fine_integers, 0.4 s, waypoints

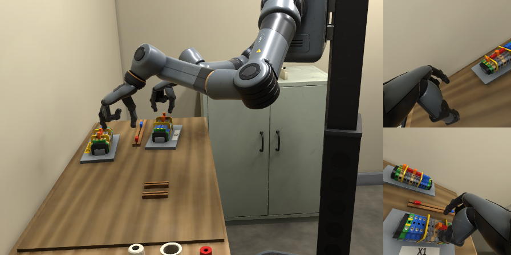R 527 60 125, 8 -1 -100, 99 -10 8, 24, tips 16 19 123, 26 76 126, 6 44 75, -13 40 66. L 518 397 173, 1 0 -100, -87 -49 -1, 46, tips 16 -3 123, 27 -89 125, 6 -44 74, -13 -40 66. Base. Camera -105 1371 546, 35 -88 -33, -93 -35 -5
52707,6001,12490,22800,20708,723,2416,1649,1911,12336,2612,7560,12554,560,4394,7459,-1310,4005,6618,51760,39736,17308,-27055,15851,-43,4649,1624,-336,12300,2743,-8915,12484,560,-4357,7438,-1313,-4044,6637,0,0,0

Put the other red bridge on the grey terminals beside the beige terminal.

57934,13404,10466,22252,21907,1,2373,1662,1855,12417,2607,7394,12514,560,4396,7470,-1327,4003,6629,51773,39750,17289,-27057,15854,-51,4669,1638,-345,12303,2743,-8913,12471,560,-4358,7449,-1327,-4034,6609,-6,0,1
